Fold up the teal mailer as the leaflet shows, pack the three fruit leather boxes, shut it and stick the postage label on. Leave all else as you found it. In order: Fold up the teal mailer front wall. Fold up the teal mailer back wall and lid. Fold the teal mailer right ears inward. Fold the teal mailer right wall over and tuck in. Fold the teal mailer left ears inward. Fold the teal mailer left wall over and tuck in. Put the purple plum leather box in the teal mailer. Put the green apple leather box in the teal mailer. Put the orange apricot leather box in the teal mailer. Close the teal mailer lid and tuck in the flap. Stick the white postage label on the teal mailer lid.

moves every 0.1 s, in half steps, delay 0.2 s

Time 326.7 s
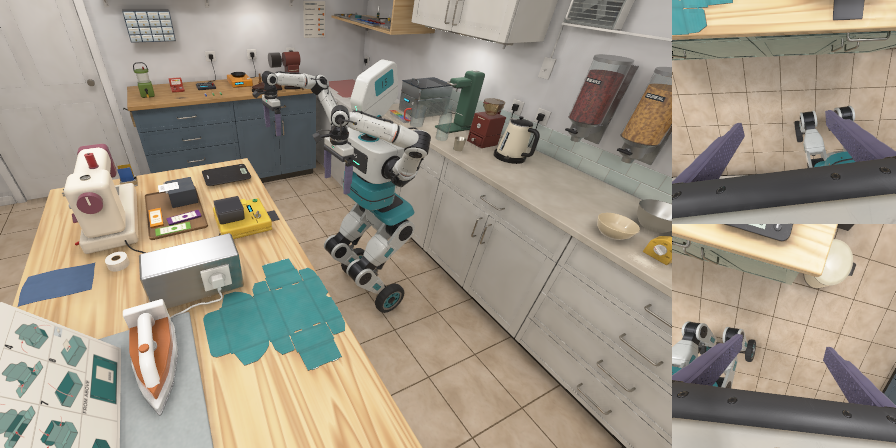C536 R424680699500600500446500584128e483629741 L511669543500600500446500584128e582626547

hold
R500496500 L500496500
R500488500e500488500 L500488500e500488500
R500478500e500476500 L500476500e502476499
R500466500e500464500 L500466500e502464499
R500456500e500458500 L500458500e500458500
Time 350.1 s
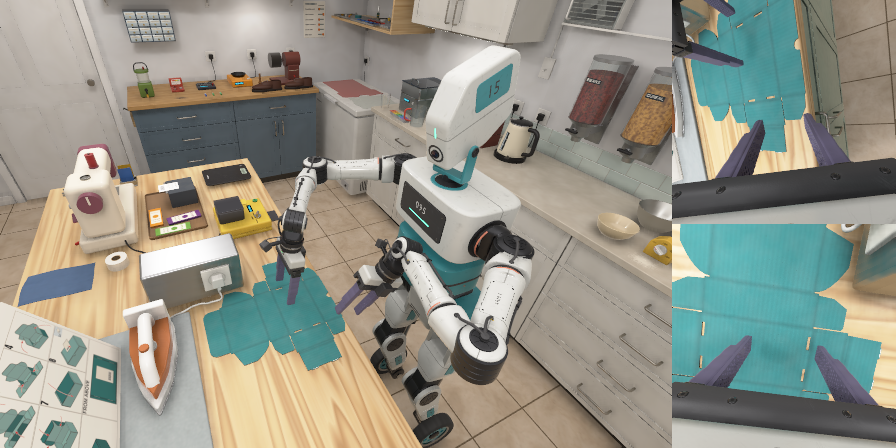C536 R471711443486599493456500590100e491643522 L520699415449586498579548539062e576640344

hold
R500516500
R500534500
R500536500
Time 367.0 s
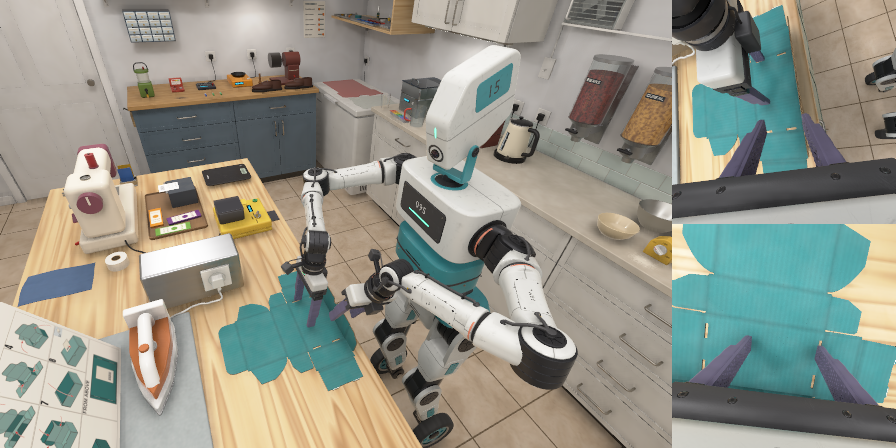C536 R488716426486599493456500590100e493646506 L516695407459587527587528541057e597627336

R500524500500502500500 L486536537499504510500
R500526500 L480540527505504508480
L469538503515506505500
R500528500501502497500 L463530483520506494500
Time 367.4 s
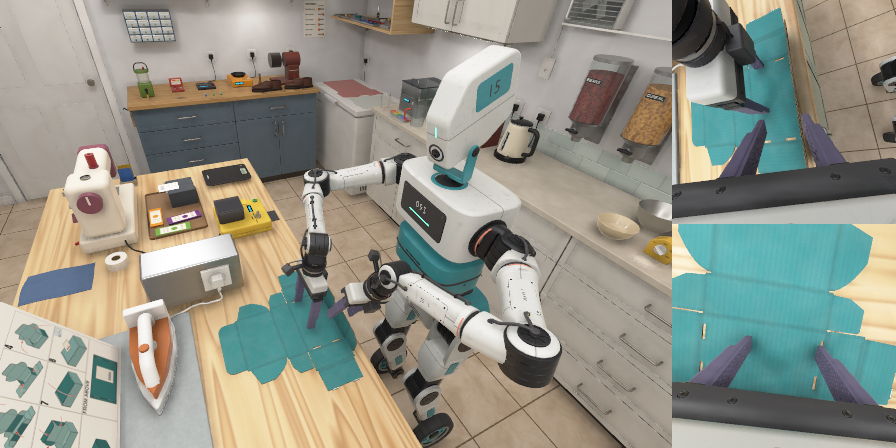C536 R488717426485599493457500590100e493648506 L514700413455585526586533540057e591630338

L460522475519502485500
L461518480515500483500e479502509
Re501510502 L467522486509500485500
L475526487503500491500
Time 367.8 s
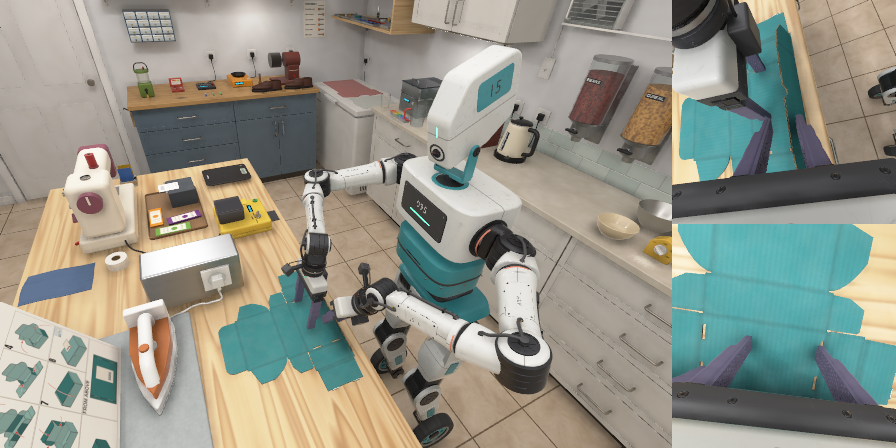C536 R488718426485599493457500590100e493648506 L508706412459583539588525540037e590635338

L480528491501498494500
L484532489501498497500
hold
hold
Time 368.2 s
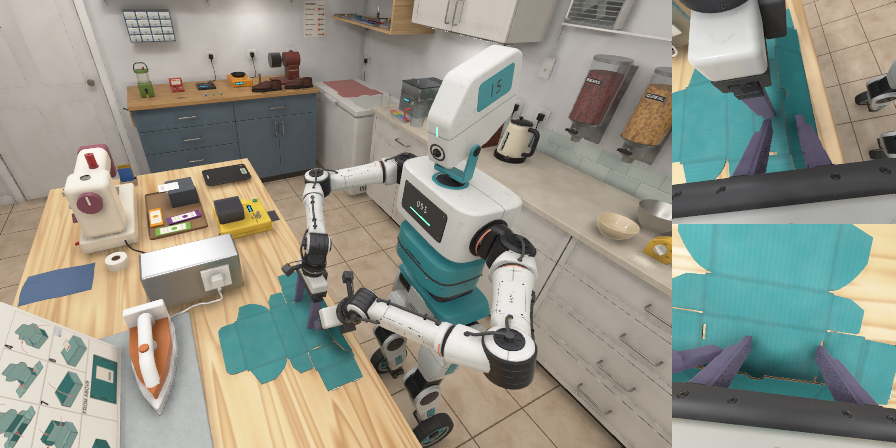C536 R488718426485599493457500590100e493647506 L504710411467584544590514541037e585635339

hold
hold
L490526492
L490526492
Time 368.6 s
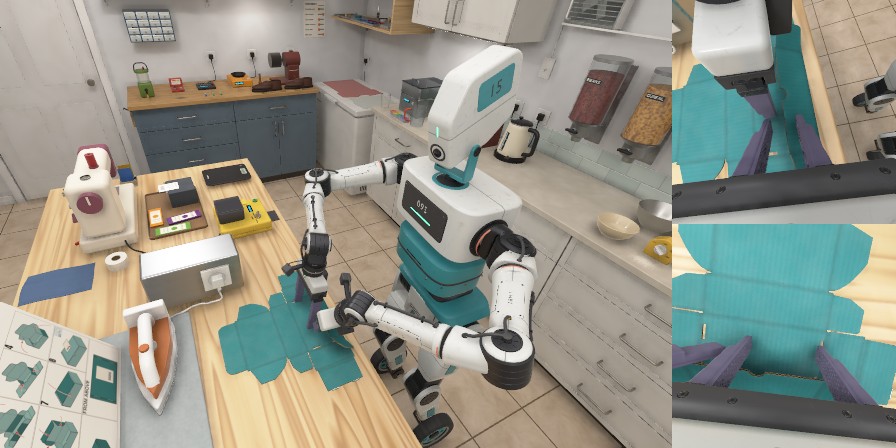C536 R488718426485599493457500590100e493647506 L503710411468583545590513541037e585636340

L491526494
hold
hold
L491526494
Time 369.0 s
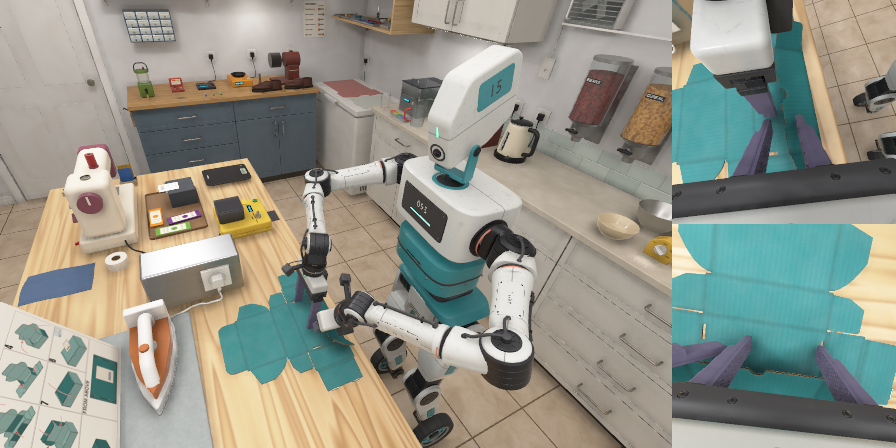C536 R488718426485599493457500590100e493647506 L503711410467583544590513541037e585636340

L491528494
hold
L494526494
hold
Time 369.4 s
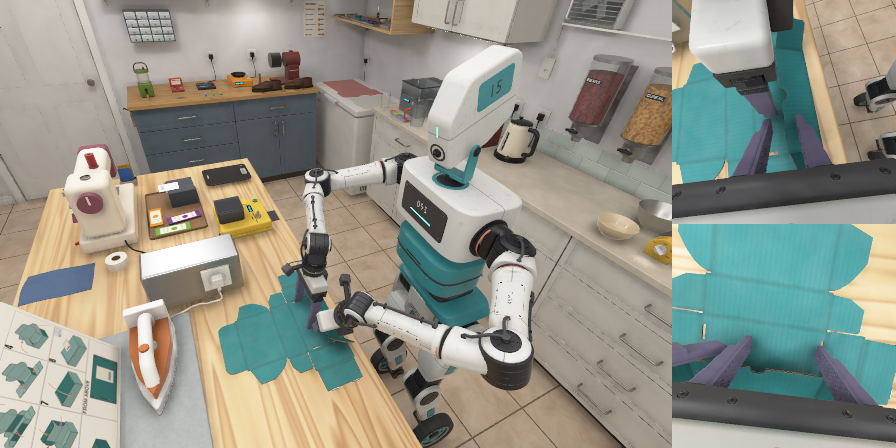C536 R488718426485599493457500590100e493647506 L503711410467583544590513541037e585636340

hold
hold
L495524496
L495524496
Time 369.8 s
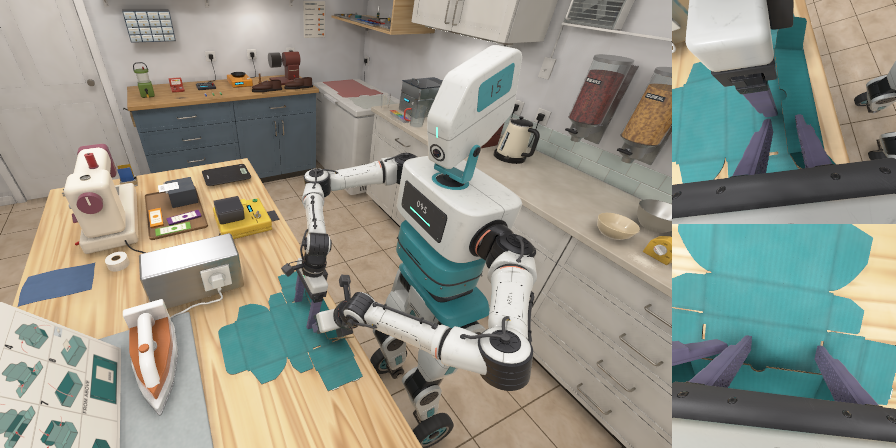C536 R488718426485599493457500590100e493647506 L503712410467583544590514541037e584637340

L498524497
L498522497
hold
hold
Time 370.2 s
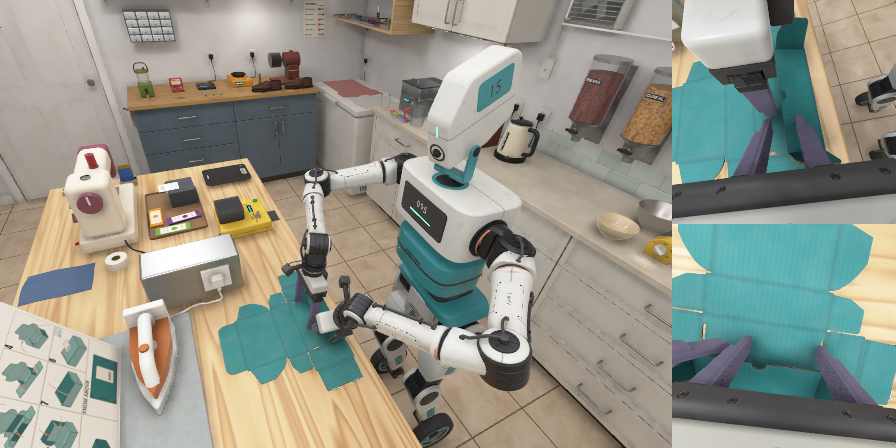C536 R488718426485599493457500590100e493647506 L502712410467583544590514542037e584637340

L498524497
L498528497
hold
hold
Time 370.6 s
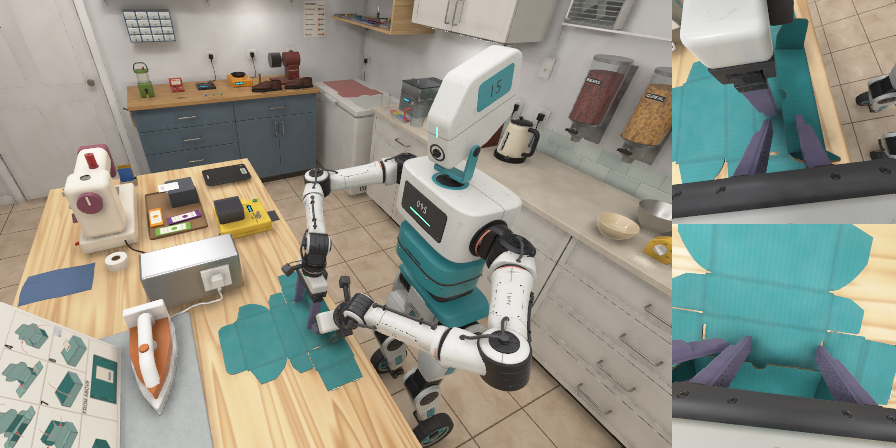C536 R488718426485599493457500590100e493647506 L502713410466583544590514542037e584637340

L498528497
hold
hold
L504510500496500500504
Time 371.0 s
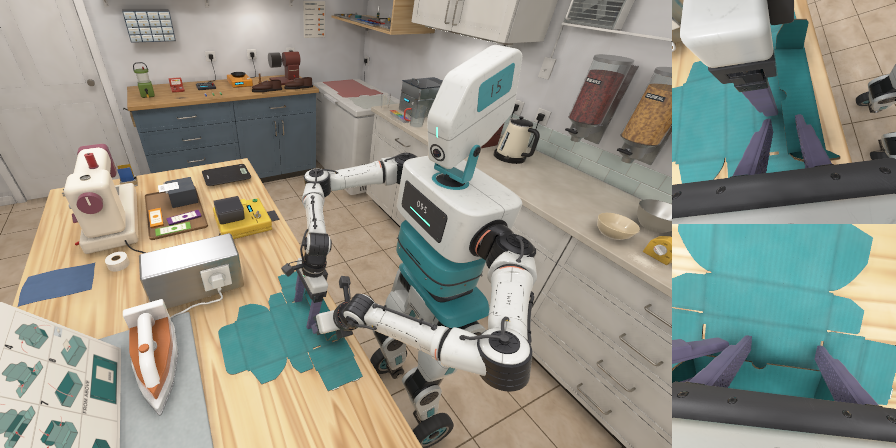C536 R488718426485599493457500590100e493647506 L502713410466583544590514542037e584637340

L511492502
L519468504497500502500
L527448502498498504500
L548438486500496500500
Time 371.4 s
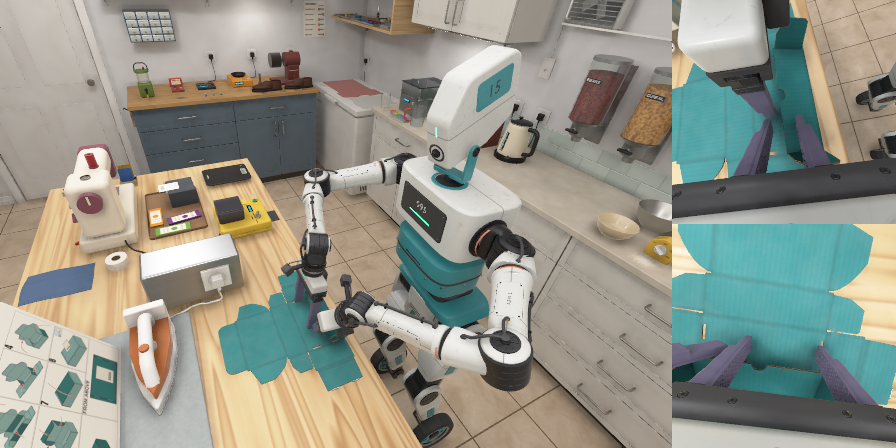C536 R488718426485599493457500590100e493647506 L503711410466584543590515541036e585636339

L560438464502492492516
L533454436504466476500
L493476414507438462500
L467490405508424457500e484470508
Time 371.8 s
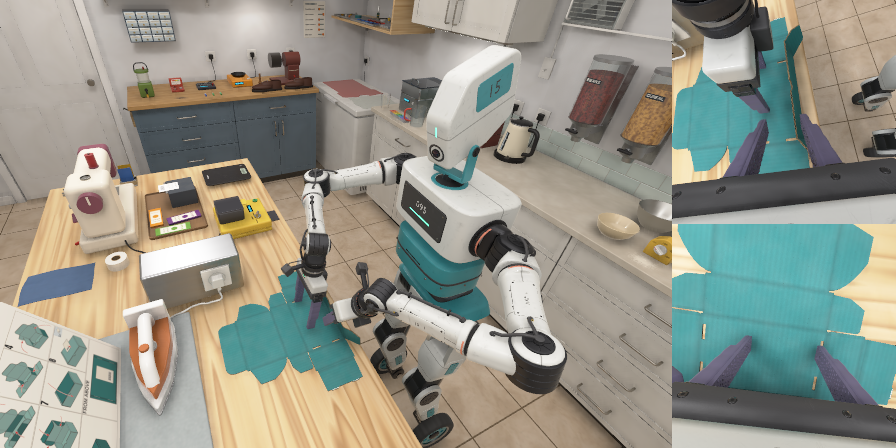C536 R488718426485599493457500591100e493647506 L513699407465584541588515545057e597631336

L456496405506420458500
L442504416503418460500
L424516430501418464500
L404530450498422471500e395484551
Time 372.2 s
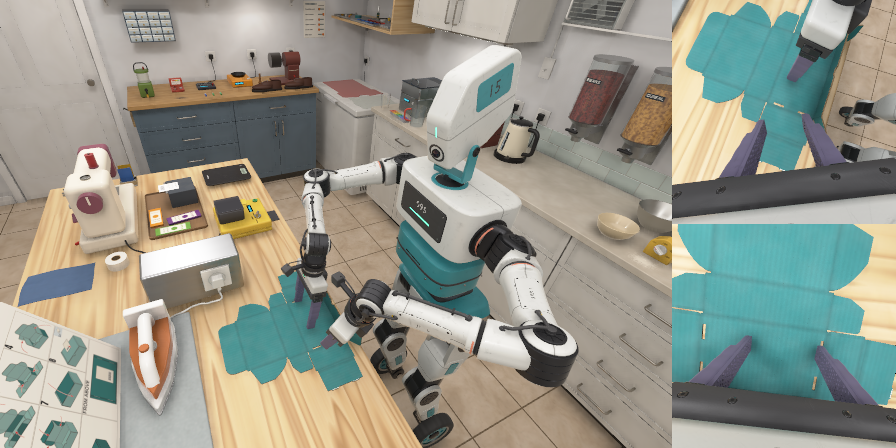C536 R488718426485599493457500591100e493647506 L509694388472591529554490584057e595626337

L391542470495430474500e382494568
L392544484493438481500e383512577
L400544488493444485500e395522584
L418536491494456490500
